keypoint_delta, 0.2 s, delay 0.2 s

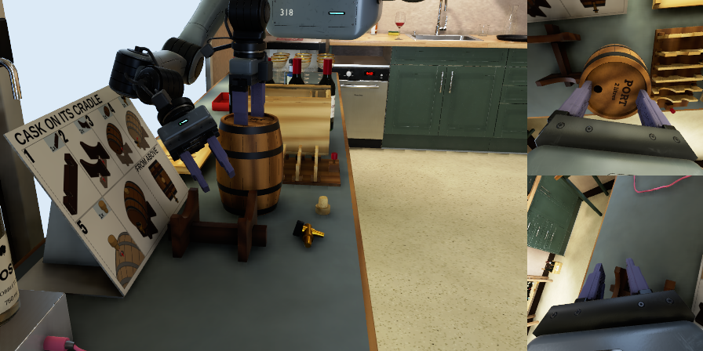R -80 307 788, 53 63 -57, -85 42 -33, 40. L -29 258 1016, 0 100 0, 36 0 93, 80. Base. Camera 464, 0 36 93, 100 0 0

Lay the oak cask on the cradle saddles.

R500500500 L500483500503501509496501491 B500500500
